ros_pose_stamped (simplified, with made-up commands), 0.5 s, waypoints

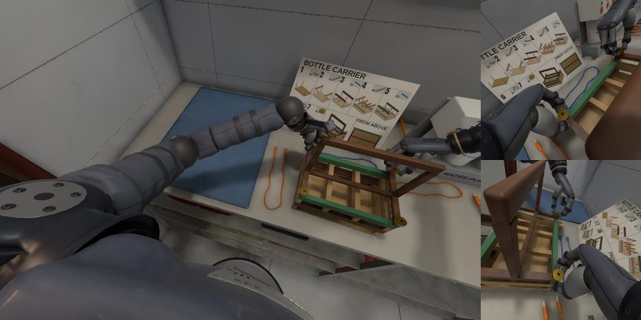R 614 -295 137, -26 7 -96, 27 96 0, 21, tips 15 28 125, 24 64 126, 6 64 126, -10 40 66, -21 39 60. L 591 -29 138, -9 -26 -96, -94 34 0, 20, tips 15 -29 125, 25 -64 126, 6 -64 126, -10 -41 66, -22 -40 59. Base. Head 25 55. Camera 116 30 643, 52 24 -82, 42 -91 0
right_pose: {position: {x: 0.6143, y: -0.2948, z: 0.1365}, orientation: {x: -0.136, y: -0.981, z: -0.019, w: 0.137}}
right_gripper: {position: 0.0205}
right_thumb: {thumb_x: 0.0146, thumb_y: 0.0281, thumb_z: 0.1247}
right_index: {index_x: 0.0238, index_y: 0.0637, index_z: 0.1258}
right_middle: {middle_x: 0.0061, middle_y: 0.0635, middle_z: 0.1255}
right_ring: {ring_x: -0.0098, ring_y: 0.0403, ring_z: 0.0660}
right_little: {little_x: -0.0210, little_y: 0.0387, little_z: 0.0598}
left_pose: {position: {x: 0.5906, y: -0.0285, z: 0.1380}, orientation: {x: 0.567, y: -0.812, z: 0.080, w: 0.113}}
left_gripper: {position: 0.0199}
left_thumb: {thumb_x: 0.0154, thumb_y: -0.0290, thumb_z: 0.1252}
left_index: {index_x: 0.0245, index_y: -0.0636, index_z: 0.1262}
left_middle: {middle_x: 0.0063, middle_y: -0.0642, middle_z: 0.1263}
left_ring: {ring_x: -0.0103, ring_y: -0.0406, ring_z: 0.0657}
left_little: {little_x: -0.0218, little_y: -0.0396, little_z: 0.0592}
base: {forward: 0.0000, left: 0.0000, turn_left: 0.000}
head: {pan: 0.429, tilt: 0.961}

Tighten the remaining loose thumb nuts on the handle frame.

right_pose: {position: {x: 0.6137, y: -0.2952, z: 0.1361}, orientation: {x: -0.294, y: -0.946, z: -0.041, w: 0.133}}
right_gripper: {position: 0.0040}
right_thumb: {thumb_x: 0.0157, thumb_y: 0.0415, thumb_z: 0.1208}
right_index: {index_x: 0.0230, index_y: 0.0586, index_z: 0.1238}
right_middle: {middle_x: 0.0061, middle_y: 0.0590, middle_z: 0.1236}
right_ring: {ring_x: -0.0098, ring_y: 0.0403, ring_z: 0.0630}
right_little: {little_x: -0.0205, little_y: 0.0388, little_z: 0.0572}
left_pose: {position: {x: 0.5913, y: -0.0292, z: 0.1373}, orientation: {x: 0.430, y: -0.892, z: 0.059, w: 0.129}}
left_gripper: {position: 0.0035}
left_thumb: {thumb_x: 0.0155, thumb_y: -0.0412, thumb_z: 0.1208}
left_index: {index_x: 0.0228, index_y: -0.0583, index_z: 0.1235}
left_middle: {middle_x: 0.0063, middle_y: -0.0577, middle_z: 0.1231}
left_ring: {ring_x: -0.0103, ring_y: -0.0406, ring_z: 0.0627}
left_little: {little_x: -0.0208, little_y: -0.0396, little_z: 0.0562}
head: {pan: 0.431, tilt: 0.959}
